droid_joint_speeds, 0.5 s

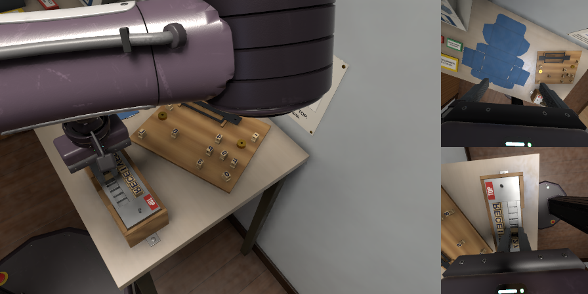R joints 100 41 -125 138 -64 -16 -77, 274 -153 112, 0 0 -100, -98 21 0, 15. L joints 134 13 -133 73 -76 49 144, 571 153 396, 0 0 -100, 9 -100 0, 110. Torso joints 790. Base. Camera 145 -501 635, 51 34 -79, 64 -76 8

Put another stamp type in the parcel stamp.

[-0.07, -0.02, -0.03, -0.06, 0.04, -0.06, -0.04, 1.00, 0.00, 0.00, 0.00, 0.00, 0.00, 0.00, 0.00, 0.00, 0.000, 0.000, 0.000, 0.000]
